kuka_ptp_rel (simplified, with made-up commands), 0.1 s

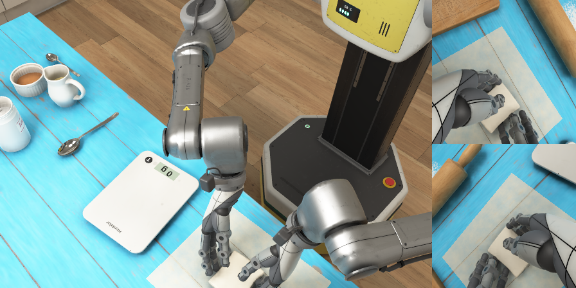R joints 81 12 -59 45 -103 64 -57, 752 196 88, 8 86 -50, 37 -50 -79, 36, tips 26 89 116, 34 135 121, 6 146 127, -22 137 122. L joints 61 53 -49 74 -98 68 -58, 756 179 89, 28 -82 -50, -22 -56 80, 36, tips 26 -88 116, 34 -135 121, 6 -146 127, -22 -137 122. Torso joints 617. Camera 1021 406 862, -43 -45 -79, -72 70 -1

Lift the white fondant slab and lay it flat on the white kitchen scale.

R: PTP_REL {A1 -2.27, A2 1.22, A3 1.77, A4 1.52, A5 1.80, A6 -1.78, A7 -1.26}
R: GRIP(35.6)
L: PTP_REL {A1 -2.30, A2 0.30, A3 1.97, A4 -0.32, A5 2.93, A6 -1.89, A7 -2.31}
L: GRIP(35.9)
